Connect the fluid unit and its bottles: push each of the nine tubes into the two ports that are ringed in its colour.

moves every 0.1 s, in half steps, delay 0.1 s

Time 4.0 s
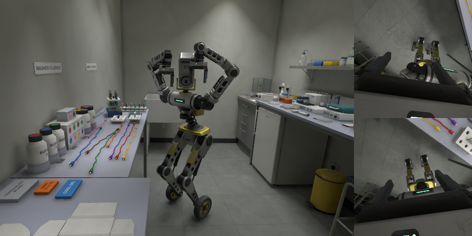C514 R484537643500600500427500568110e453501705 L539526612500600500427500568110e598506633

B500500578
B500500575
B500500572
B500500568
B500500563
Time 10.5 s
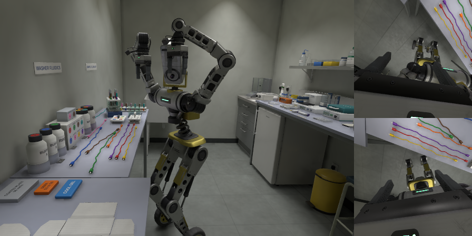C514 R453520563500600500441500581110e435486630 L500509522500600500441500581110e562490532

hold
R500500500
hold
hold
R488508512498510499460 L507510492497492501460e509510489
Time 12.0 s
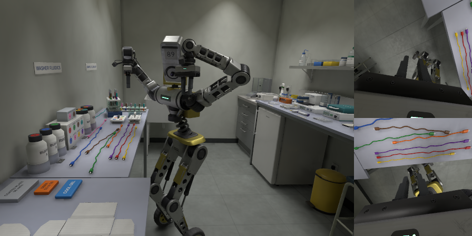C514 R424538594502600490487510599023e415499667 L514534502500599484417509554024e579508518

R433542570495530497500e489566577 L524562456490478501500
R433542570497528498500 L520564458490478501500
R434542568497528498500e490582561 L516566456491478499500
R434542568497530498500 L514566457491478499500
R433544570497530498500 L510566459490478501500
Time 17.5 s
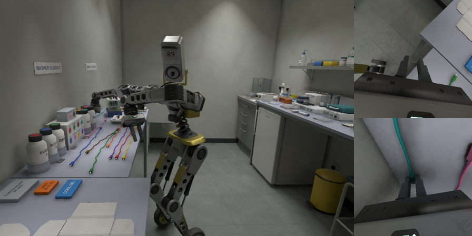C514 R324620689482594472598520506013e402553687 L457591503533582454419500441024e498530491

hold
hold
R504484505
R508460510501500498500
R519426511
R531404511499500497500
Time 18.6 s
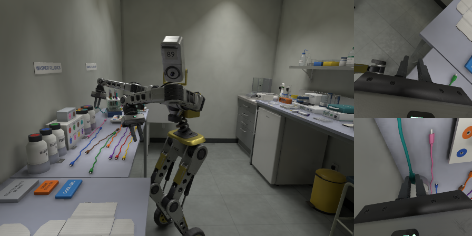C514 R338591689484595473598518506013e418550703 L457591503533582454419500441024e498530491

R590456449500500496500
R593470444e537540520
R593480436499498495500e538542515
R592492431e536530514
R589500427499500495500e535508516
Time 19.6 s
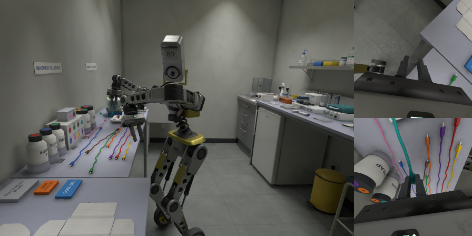C514 R384581651489596474599513506013e435562713 L457591503533582454419500441024e498530491

R536514391499498495500e448462479
R528516389e434452466
R523516386499500495500
R517516385
R511516386
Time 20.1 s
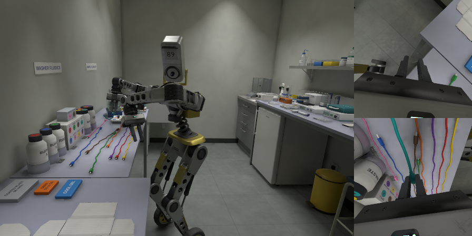C514 R392585622491596474599510506013e420551705 L457591503533582454419500441024e498530491

R507516386500498496500
R505516385499498495500e431446404
R503516384499500495500
R502514385
R503516384500500496500
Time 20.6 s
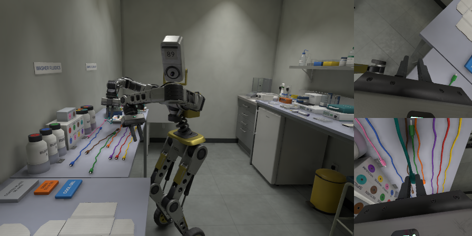C514 R393588595494596474599508506013e401537681 L457591503533582453419500441024e498530491

R501516384
R501518384498500496500
R501518384498500496500
R501518384e493498385
R500520386500500496500e502502385
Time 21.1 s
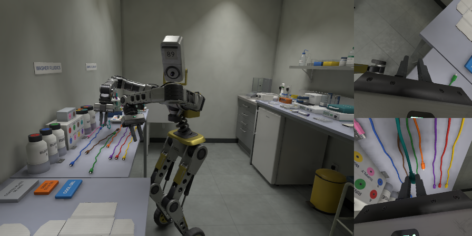C514 R392592561496596474600505506013e392533651 L457591503533582453419500441024e498530491

R500524386
R500526386499500497500
R500530386498500496500
R500534389
R500544393499500497500
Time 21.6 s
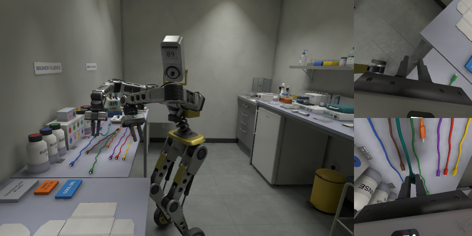C514 R392598531499596474600503506013e396537620 L457591503533582454419500441024e498530491

R500556401500500496500
R501572419
R502578441
R501566466498500499500
R503546483
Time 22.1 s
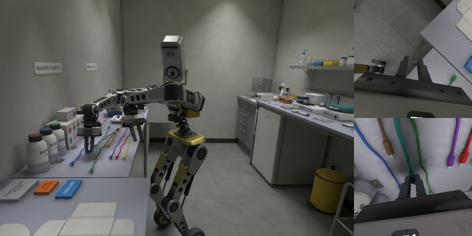C514 R391614510501597474600501506013e410551594 L457591503533582454419500441024e498530491

R503524495
hold
hold
R501502498
hold
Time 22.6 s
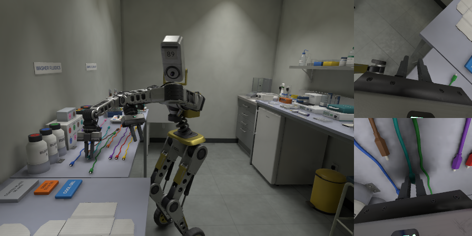C514 R391619509501596474600500506013e414555591 L457591503533582454419500441024e498530491

hold
hold
R500500500500500500510
hold
hold
hold
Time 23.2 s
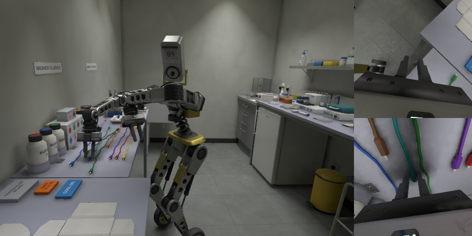C514 R392619509501596474600500506023e414555591 L457591503533582454419500441024e498530491

R499498502
R498484511
R498468527502498501500
R495452555508494502500
R493446579516488505500
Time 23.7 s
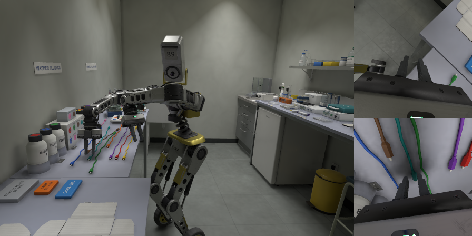C514 R391614513501597475600501507023e410552595 L457591503533582454419500441024e498530491

R492448593523484509500
R491454599527484509500
R491458602527484509500
R492464604527482509500e479454555
R491468606527482509500e484454555
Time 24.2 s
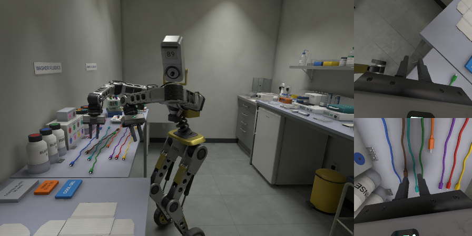C514 R389601539495600495597506522023e399539611 L457591503533582454419500441024e498530491

R491470606527482509500
R491472606527482509500
R490476608527482509500
R490478608527482509500
R490482608527482509500
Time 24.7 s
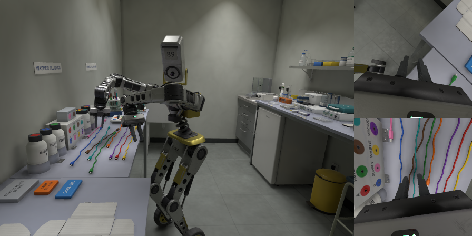C514 R386594567484597517591508540023e395529627 L457591503533582454419500441024e498530491

R490486608527482509500
R492492609529482510500
R493502603529482510500e503486550
R495512588527484509500
R497520556523484509500
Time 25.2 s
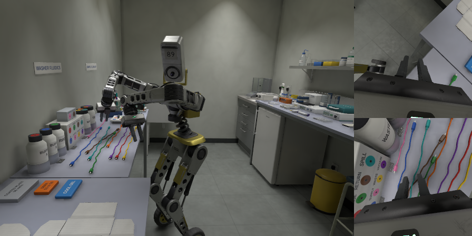C514 R384592596471588537583504556023e395524644 L457591503533582454419500441024e498530491

R497526524519486507500
R500518507514492504500
hold
hold
hold
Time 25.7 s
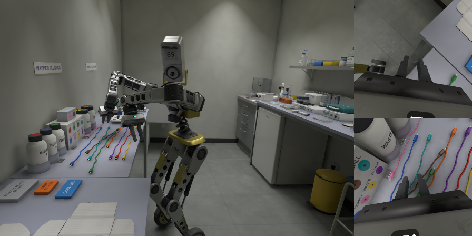C514 R384596601464582545578500563023e394525643 L457591503533582454419500441024e498530491

B500500497
B501500488
B502500474
B502500460
L497500501 B503500449
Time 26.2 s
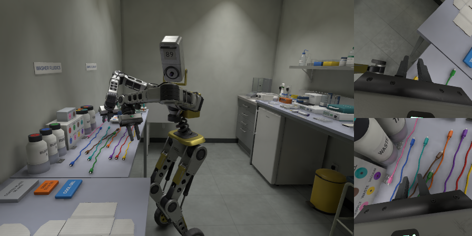C514 R384596607467582546581500559023e396525647 L451591505531582452416500446024e493530491

R501500503 B504500439
L499500502 B505500432
R499500502500502500500 L499500502 B505499428
B505499426
B504500427
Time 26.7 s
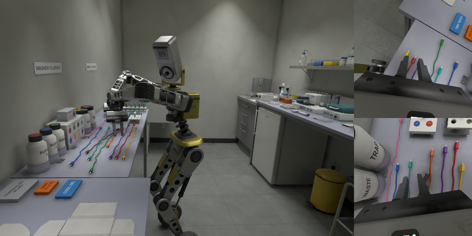C514 R385596637479582553593500536023e406525671 L425591521518582446405500468024e464530497

B504500430
B504500437
B504500445
B503500456
L501500498 B502500468
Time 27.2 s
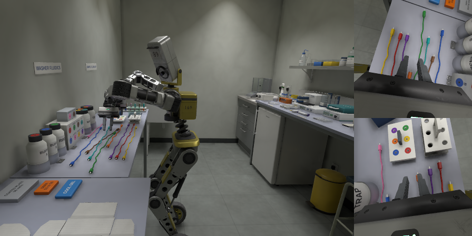C514 R393596662492582556599500514023e423525694 L406591541506582443401500490024e436530510

R499500497 B501500482
L501500498
R499500497500498500500 L502500497
hold
L500500500
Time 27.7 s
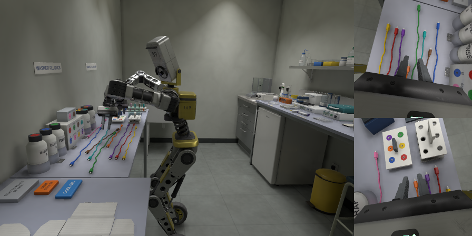C514 R396596668495582557600500509023e428525698 L402591546502582443400500496024e429530514

hold
hold
hold
R498528499 L502534513500498500500e491500516
R495556497 L503568523e480498537
R495564497500502500500 L501582519498498499500e478506541
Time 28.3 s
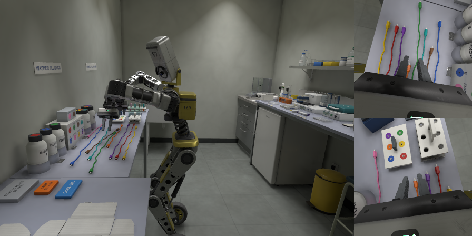C514 R396600668495582557600500509023e428526698 L402596548502582443400500495024e429530515

R497552498500502500500 L498574511500496500500e481520528
R498528499 L500546504
R501508498 L501516503
hold
hold
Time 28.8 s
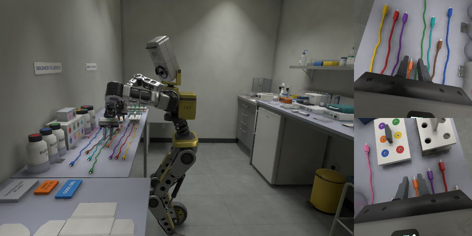C514 R395609668496582557600500508023e424531695 L402609550504582443400500493024e425534522

R499506497 L499506518500500500489
R500512493 L498516536
R501514491 L498532543
R499514490 L499542537
R501518491 L501538522
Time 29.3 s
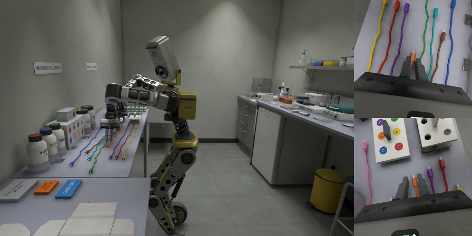C514 R395611667496582557600500508023e423532694 L402613557504582442400500493013e422536527

R501522494 L499528509
R500522496 L499518502
R499522497 L500512500500500500511
R501516498 L501506498
R500510500 L500502496
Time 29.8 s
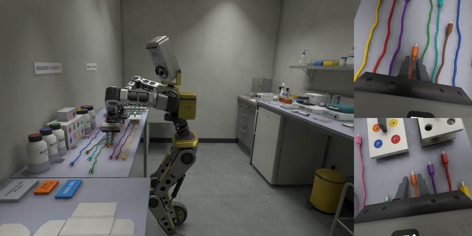C514 R395617665496582557600500508023e421536692 L402620560504582442400500493024e420541531

R500508500 L499500486
R500510500 L500500477
R500510500 L501500475
R500508500 L502500478
R500508500 L501502487
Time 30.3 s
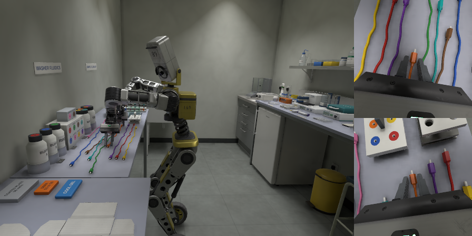C514 R395619665495582557600500508023e421537691 L402620555504582442400500493024e421541527

R500508500 L500506493
hold
R500504500
R500504500500500500476 L499504497500500500476
hold
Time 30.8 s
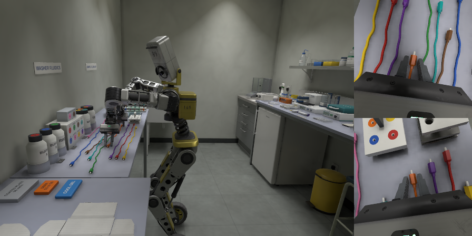C514 R395620665495582557600500508023e420538691 L402620554504582443400500493024e422541526

hold
R497504501500500500500
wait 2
R501492498 L502490501
R502476497499500502500 L503470506502500501500
R502450492490506506500 L499442518510494506500
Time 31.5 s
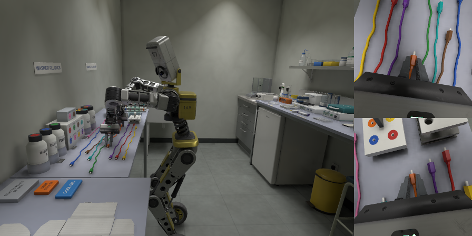C514 R396620665495582557600500508015e421538691 L402620554504582442400500493015e422540526

R500434488481512509500 L494424529519488511500
R494428490474516513500 L485418538524486514500
R487430490471516513500 L477422542527484518500
R480430491469516514500 L471428546528482519500e516466489
R475432492469518514500 L464434549528482519500e514466496
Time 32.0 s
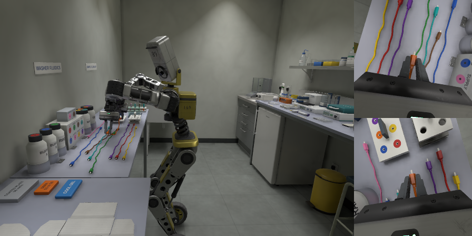C514 R395605663493589544600508498015e428530701 L400602561500590455401492485015e426530521

R469434493469518514500 L459438550528484519500e509476501
R465438493469518517500 L455440553528484519500
R460442493469518517500e526488522 L452444553528484519500
R457444491470516515500 L451448555528484519500
R452446490470516515500 L449452556528482519500
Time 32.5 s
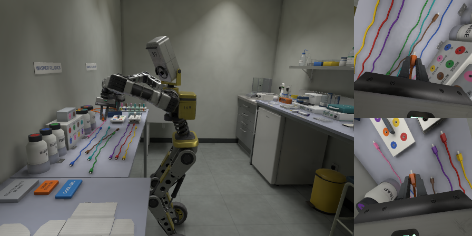C514 R386585660484597516595520475015e437526710 L388583576487598482409481463015e428524521

R449448491470516515500 L444456555528482519500
R447452492468518516500 L443458554530484520500
R443456490468518516500 L441462556530484520500
R440462488470518515500 L439466557528484519500
R438464487470516515500 L436468558527484521500
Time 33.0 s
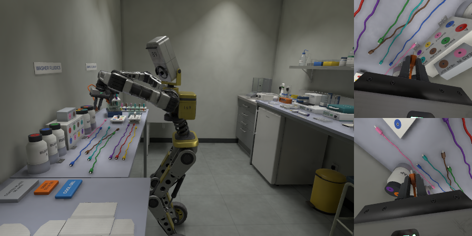C514 R373573658472596493587522456015e439527713 L375572589472596503419479445015e426523526

R436468486469516517500 L436472558527482521500
R435474485469518517500 L434476556530482520500
R432482481470518515500 L433482555530484520500
R432488478470516515500e485510489 L431486554528484519500
R433494477469516517500e485510489 L428492555528484519500
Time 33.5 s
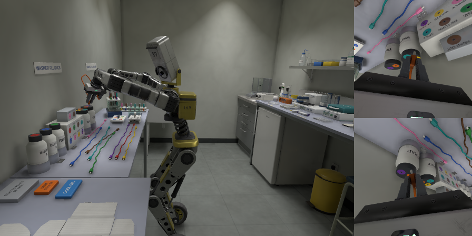C514 R354564654455584471574517435015e436530711 L355564606452584524435483426015e423526535

R434500475469518517500e484522491 L427500552529482522500
R440510472468518516500e481524489 L430510547529482522500
R448516474470518515500e489528496 L437516540528484519500
R463514480473516514500e495524501 L454516526525486517500
R478510487477512512500e500516504 L472514516521488515500
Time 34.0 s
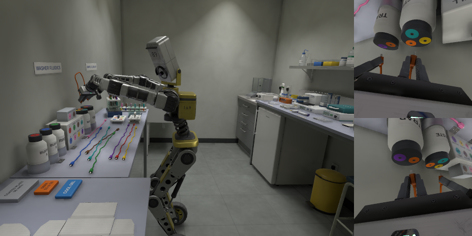C514 R337565647438566458560506420015e432535708 L336564620434566535450495414015e419533546

R491506495486508508500 L487508506513492510500
R498502499
hold
hold
R505508496501498498500 L503508506
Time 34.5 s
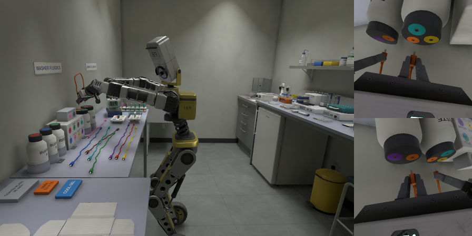C514 R334566645431557455555500416015e432537709 L332566622427557537455500411015e419535546

R510516492 L507516511e500494507
R510524492 L507524511e499500506
R508528495 L505524508
R502526497 L502526504
R500522500 L500522500
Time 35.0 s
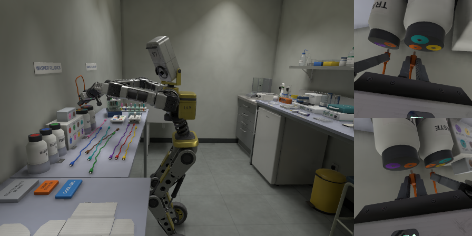C514 R336572643432558455555500417015e432538710 L334571624427558537455500411015e418536547

R500522500 L500522500
R503524499 L500524500
R502518501 L502518501498498499500
hold
R500510500
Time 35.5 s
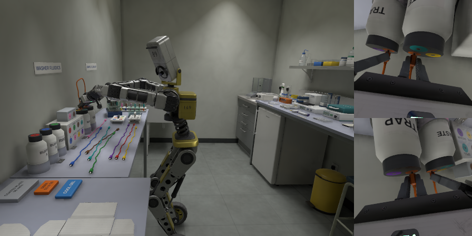C514 R336576643431557454556500417015e432540710 L334575624426557536456499410015e418538547

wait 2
R500520500 L498522499
R497534501 L498534499
R497546501 L497546498
R496556500 L495554497
R496552500 L495556497
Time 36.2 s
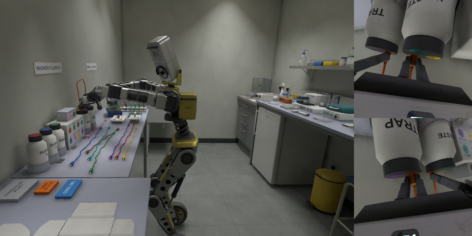C514 R336577643430555454555500417015e432542710 L334576624425555537456500410015e418540547

R496550500 L497552498
R499530502 L498532499
R500510500 L501512498
R502502501 L501504498
R502496501 L501498498
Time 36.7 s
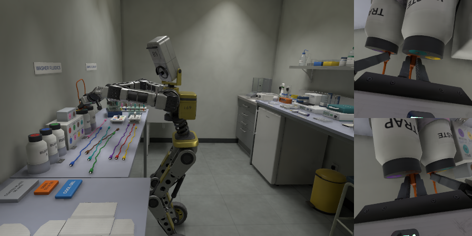C514 R336577643431556454556500417015e432542710 L334577624425556537456500410016e418540547

R500494500 L501496498
hold
hold
hold
R503496499500500500510 L500498500499500502510
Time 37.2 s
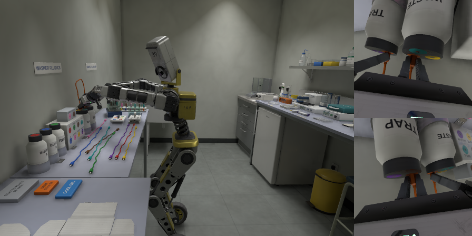C514 R336577643432558455556500417015e432541710 L334576624427558536456500410015e418539547

R503496499500500500509 L500498500499500502508
hold
hold
R508496507 L509494496
R523482516 L526482487
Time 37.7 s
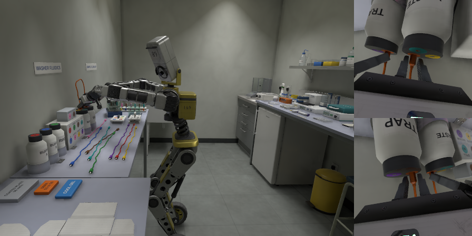C514 R336576643432558455556500417024e432541710 L333576624426558536456499410023e418539547

R529478517505496499500 L538478483498504496500
R525488508515490495500 L544488489487508490500
R523500500523484493500 L553502480479512485500e510466478
R531502499528482491500 L572508461475514483500
R539502500529480489500 L578512434475514483500
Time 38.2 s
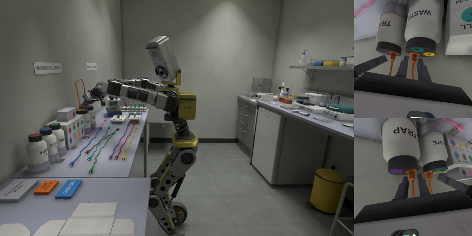C514 R342573646437564456561506421024e435538713 L344573620432565534451494413023e420532540

R542502499530480488500 L571516419474514480500
R541504501532482489500 L558522409474516480500
R541506501532482489500 L548524403474516480500
R540508503530480488500e496474486 L539524398472516481500
R537510503529480489500 L533524396472514481500
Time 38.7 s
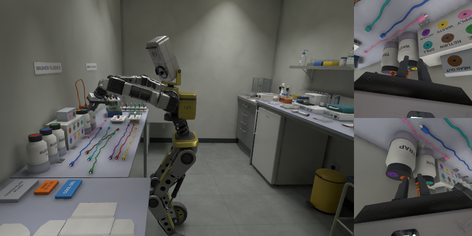C514 R354574646452581468575520437024e435533711 L362577598449582525437484424023e426528522

R537514503529480489500 L529526396473514479500
R536520505530480488500 L526528397474516480500e525500457
R532524505530482488500 L521528397474516480500
R526530506531482490500 L520526396473514482500
R519534507531480490500 L518528395473514482500
